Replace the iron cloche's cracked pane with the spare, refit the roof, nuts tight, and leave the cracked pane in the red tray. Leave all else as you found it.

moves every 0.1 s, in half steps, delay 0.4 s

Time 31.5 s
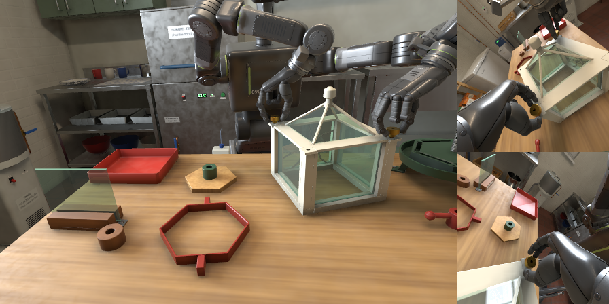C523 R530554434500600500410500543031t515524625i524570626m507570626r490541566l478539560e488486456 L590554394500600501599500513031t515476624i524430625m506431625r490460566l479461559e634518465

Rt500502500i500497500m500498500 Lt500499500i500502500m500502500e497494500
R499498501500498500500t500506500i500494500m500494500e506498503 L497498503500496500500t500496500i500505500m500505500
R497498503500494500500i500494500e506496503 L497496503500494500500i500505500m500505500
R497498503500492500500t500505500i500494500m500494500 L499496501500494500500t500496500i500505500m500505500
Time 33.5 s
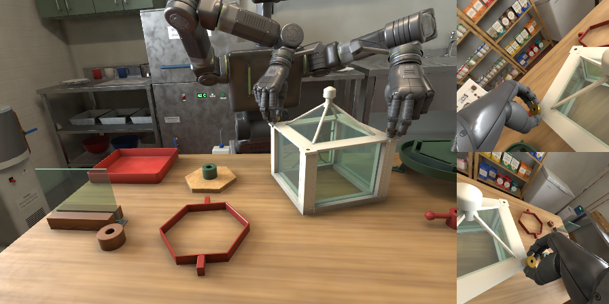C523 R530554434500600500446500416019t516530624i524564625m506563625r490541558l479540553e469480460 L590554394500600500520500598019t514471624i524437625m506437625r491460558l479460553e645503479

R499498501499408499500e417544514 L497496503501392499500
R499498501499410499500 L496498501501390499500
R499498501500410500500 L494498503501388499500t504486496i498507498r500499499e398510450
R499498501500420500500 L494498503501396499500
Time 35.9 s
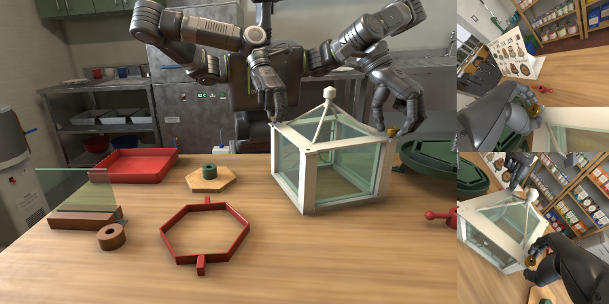C523 R529554434500600500523500403031t515524625i524571625m506569625r490541560l478540554e446486463 L590554394500600500442500582029t515475624i524431625m506431625r490458556l478458551e630494471

R500498503500608500500 L500498500501594501500r500501504l500500503
R499498501500608500500r500500501l501500501 L499498499501590501500l500500502
R496500501500608500500e568514491 L497498500500590500500r500500502
R497500500500608500500 L497498503499590501500
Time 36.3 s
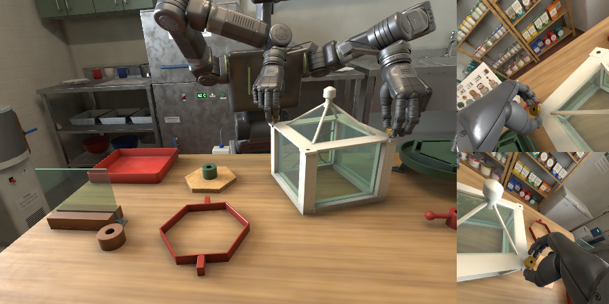C523 R530553434500600500456500410031t515524625i524569625m507570626r490541564l478539558e466479461 L590554394501600500509500600030t515476624i524431625m506431625r490459561l478460555e644501479

R499498501500606500500 L497496503499592501500l500500501e467534459
R500498503501606499500 L497498503500594500500
R497498503500596500500 L496498501497588500500l501501501
R496498501500580500500 L497498503499574501500
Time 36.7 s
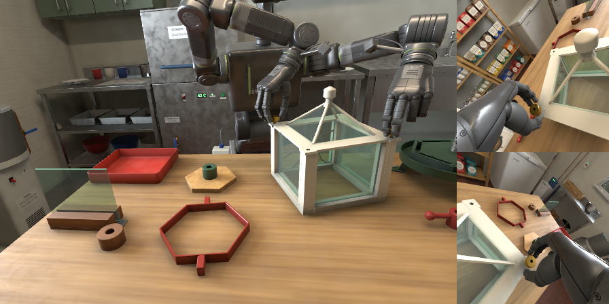C523 R530554434500600500407500464031t515524625i524569625m507570626r490540566l479539559e481480460 L590554394500600501566499575030t515476624i524431625m506431625r490460565l478460558e646510477

R497498503500548500500 L498498504500546500500
hold
R498498504499502499500
R499498501 L499496501
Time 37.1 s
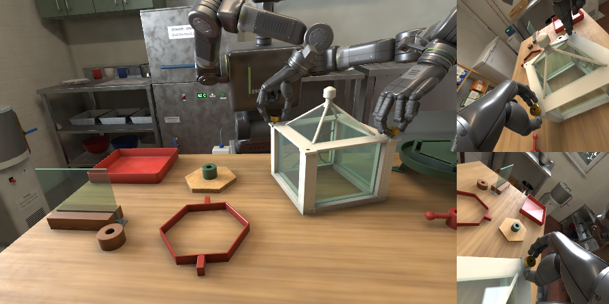C523 R530554434500600500406500534031t515524625i524569625m507570626r490540566l479539559e488485457 L590554394500600500597500523030t515476624i524431625m506431625r490460566l478460559e638516468

R497498500500500500500
hold
hold
R500498503499496499500t500506500i500495500m500494500 L498498504499498499500t500496501i500504501m500504501
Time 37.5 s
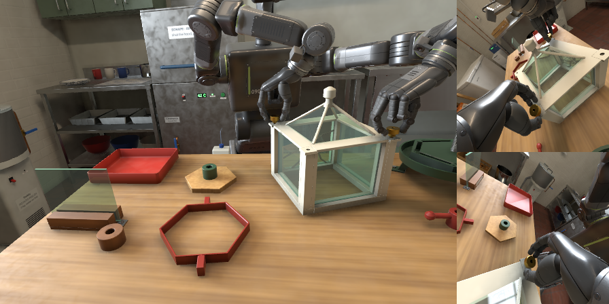C523 R530554434500600500415500553031t515524625i524569625m507570626r490540566l479539559e488486456 L590554394500600501600500503030t515476624i524431625m506431625r490460566l479461560e633517464

R500498503499494499500e506496503 L498498504499494499500
R497498503500492500500i500495500m500494500 L500498503500492500500t500496500i500505500m500505500
R497498503500490500500i500499500m500495500 L499496501500490500500t500499500i500506500m500506500
R497498503500476500500t501506498i500497499m500497498 L499496501500478500500t501495499i499503499m500502499e518492513
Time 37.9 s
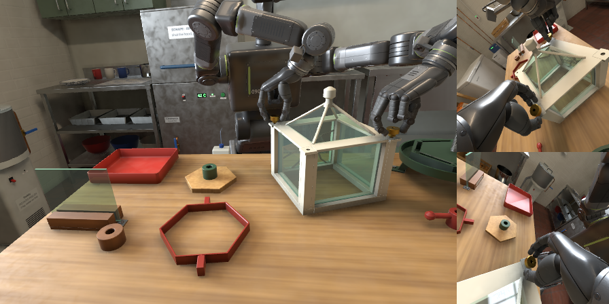C523 R530554434500600500415500553031t515524625i524569625m507570626r490540566l479539559e488486456 L590554394500600501600500504030t515476624i524431625m506431625r490460566l479461560e633517464

R497498503500456500500t501513496i499495498m499495497r500500497l500500498 L499496501500462500500t501490497i499504498m500503498r500500497l500500498
R497498503500430500500l501500497 L500496503500438500500t502487496i499504498m500503497
R499496501500408500500t500511497m500496499r500500497e487478512 L499496501499418499500t501488497i499505498m500505498r500500497l501500497e552478550
R497496503500398500500t500511497r500500497l501501497 L497496503499410499500t501490498i499506499r500500497
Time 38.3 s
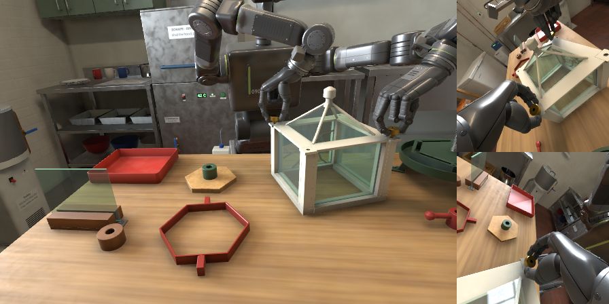C523 R530554434500600500413500550022t515528625i524565626m507565626r490540566l479539559e488485457 L590554394500600500600500507023t515473625i524435626m506435626r490460566l479461560e634517465

R497496503499394499500i500495499m500496498r500500497 L497494503499408501500r500500497l501499497
R496498501499394499500t500512497i499494499m500495498r500500497l500500498e469492505 L496496501499410501500t501489497i499507498r500500497e514456530
R497496500500392500500t500513496i499493498m500494497r500500497l500500498 L496496501500410500500t502490497r500500497l500500498
R496496501500394500500t500515496i499493498l500500498 L497496503500410500500i499506498l500500498
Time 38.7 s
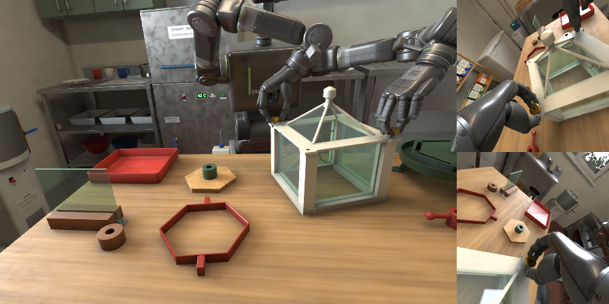C523 R530554434500600500400500507020t515530624i523565625m506564625r490540563l479539557e486483458 L590554394501600501589499545020t515470624i524436625m506436625r490460563l479461557e643514472

R497498500499394499500r500501497l500501498e415500508 L497496503500408500500t502489497r499499498l500500498e470450498
R499496501499396499500 L497496503500402500500t503487497m500506498
R499496501500398500500l500501499 L497496503500398500500t503486496i498508498m500507497r500499498l500499499e440452471
R499496501500400500500 L497496500500394500500t503485496r500499499l500499499
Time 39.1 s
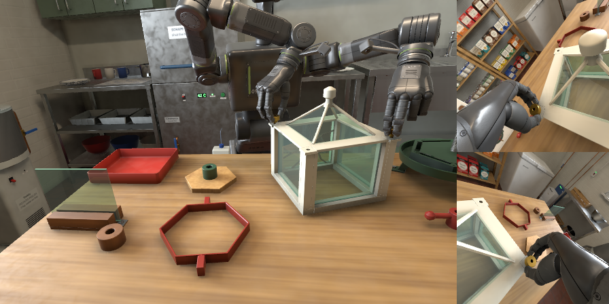C523 R530554434500600500421500438019t515530624i523565625m506564625r490540560l479540554e476479460 L590554394500600500546500589020t514471624i524437625m506436625r491460560l479460554e646506479

R499496501499406499500r499501499l500501499 L497496500500396500500m499508497r500499499
R499496501499408499500e410544512 L499496501501394499500r500499499l500499499e411476452
R499498501500410500500 L497496503501392499500
R499498501500410500500r500502499 L497496503501388499500
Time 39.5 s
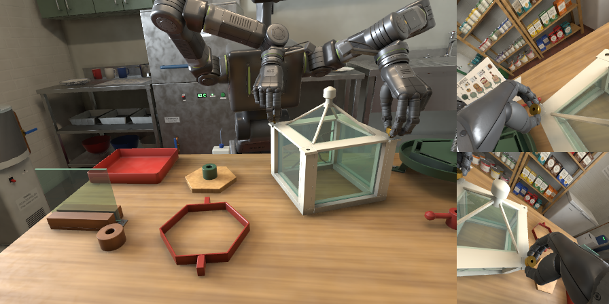C523 R530554434500600500482500402019t514530624i524564625m506564625r490541557l479541552e458481462 L590554394500600500483500598019t514470624i524436625m507436625r490459557l479460552e639496477

R499496501499414499500 L497498503501390499500m500506498r499498499e403516451
R499496501499422499500 L497498503501400501500
R501496501499436499500 L498498504501418501500
R501496501499460499500 L498498504501448501500
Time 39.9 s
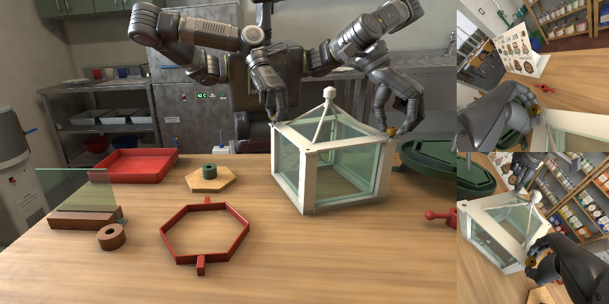C523 R530553434500600500544500410019t514530624i524564625m506564625r490542556l478542551e441490464 L590554394500600500422500563019t514471624i524437625m506437625r490458556l478459551e623491468

hold
R501496501499496501500
hold
Lt502490497i499506498m500505498
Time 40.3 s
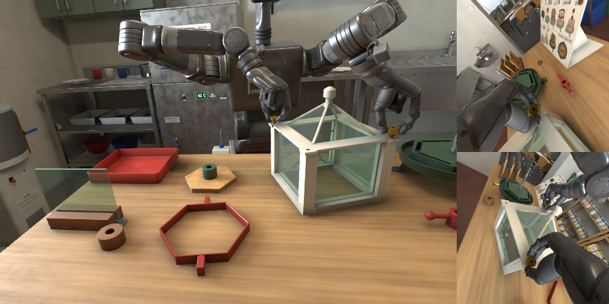C523 R529553434500600500584500445019t515530624i524564625m506564625r490543556l478542551e432499464 L590553394500600499400500501019t514470624i524437625m506436625r490457556l478458551e607495460

R500496503500502500500t501507498i499496499m500497499 Lt501495499i499503499m500503499
R500498503500504500500t500501500i500500501m500499500 L498498504500504500500t499500500i500501500m500501500
R500498503500512500500t500499500i500501500m500501500 L500498503500516500500t500501500i500499500m500499500
R500498503500526500500t500499500i500502500m500502500e508476506 L500498503500534500500t500502500i500499500m500499500e522482515
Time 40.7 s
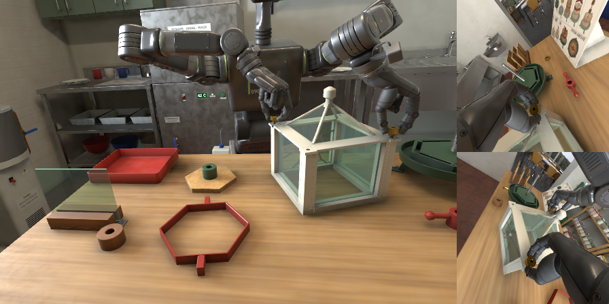C523 R529553434500600500588500452019t515530624i524564625m506564625r490543556l478542551e432501464 L590553394500600500400500491019t515470624i524436626m506436625r490457556l478458551e605496459

R500498503500546500500t500498499i500502499m500502499 L500498503500560500500t500502500i500498500m500498500
R500498503500568500500t500497500i500503500m500503500 L501498501500586500500t500503500i500498500m500497500
R501498504500582500500t500497500i500503500 L501496501501602501500t500504500i500496499m500496499r500502504l500501503
R503498503500590500500m500502500 L503496503501608501500e592494546
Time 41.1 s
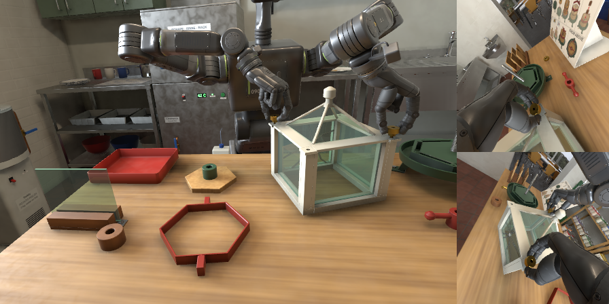C523 R529553434500600500586500449022t515528625i524565626m506565625r490543556l478542551e432500464 L590553394500600500400500495022t515471624i524434626m506435626r490457556l478458551e606496459

R501498501500592500500t500498500i500501500r500498504l500498504 L503498503499610501500i500498500r500502507l501502506
R501498501500592500500m500501500l500499503e589448490 L503498503499606501500r500500504e589514548
R501498501500594500500r500498507l501498506 L501498501499604501500i499501500r500500504l500500503
R501498501501598501500r500499504 L501496501499604501500l500500502
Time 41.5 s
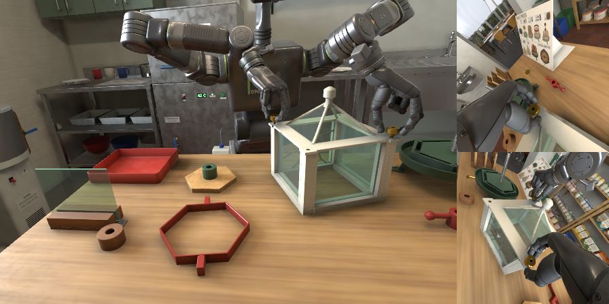C523 R529553434501600500558500419028t514526624i524569625m506568625r490543556l478542551e437492465 L590553394500600501411500546028t514474624i524432626m506431625r490457556l478459552e618492465

R500498503501602501500t501500500r500500504l500500503e606472491 L501500501500602500500r500500502e561546533
R500498503500604500500r500500502l500500502 L503498500500596500500r500500502
R500498503500604500500r500500502 L500498500501592501500l501500501
R499498501500606500500r500500502e584504493 L500496500500590503500r500501501
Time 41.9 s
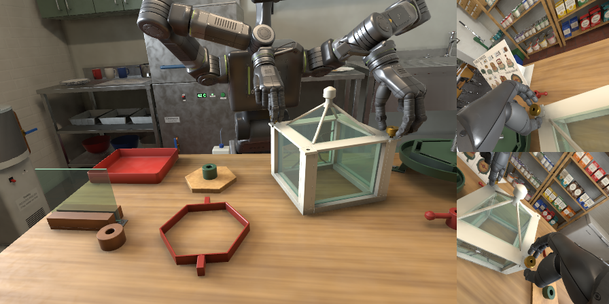C523 R529553434501600500499500400030t514524624i524570625m506569625r490541560l478540555e453482463 L590553394500600500465500594032t514476624i524430625m506430625r490459563l478460557e635494475

R499498501500606500500l501500501 L499498501499590501500e506546486
R499498501500608500500r500499501 L499498501499590501500
R499498501500608500500 L496496501499592499500
R496500501500608500500e542524486 L497498503500594500500
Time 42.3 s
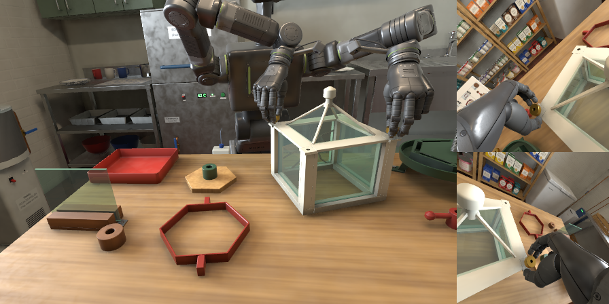C523 R530553434500600500434500425030t515524624i524570625m506569625r490541564l478539558e472478461 L590553394501600501532499595031t514476624i523430625m506430625r490459565l478461559e645503479

R496500501500602500500 L497498503499592501500
R497498503500590500500 L497498503499582501500m501501500
R499498501500568500500 L497500503500562500500
R499498501499536499500 L497498503499534499500
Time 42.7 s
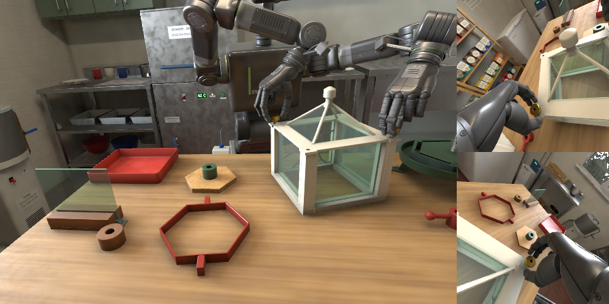C523 R530553434500600500401500489030t515524624i524570625m506569625r490540566l479539559e485481459 L590553394500600501580499560031t514476624i523430625m506430625r490460566l479461559e645512475

hold
hold
hold
R499498501500496500500t500502500i500498500m500498500 L499498501500496500500t501498500i500501500m500501500
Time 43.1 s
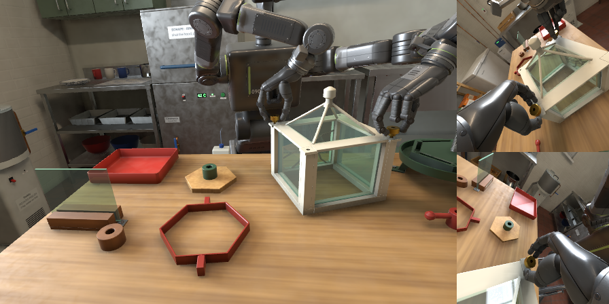C523 R530553434499600500413500549030t515524624i524570625m506569625r490540566l479539559e488485457 L590554394500600500600500509031t514476624i523430625m507430625r490460566l479461559e634517465

R497498500500494500500t500504500i500495500m500496500 L497498500500494500500t501495500i500504500m500504500
R497498503500492500500t500504500m500495500 L499498501500492500500
R497498503500488500500t500504500i500495500m500495500 L497496503500490500500t500496500i500504500m500504500
R497498503500474500500t500504500i500495500m500495500 L497496503500478500500t500501500i500504500m500504500e517490512
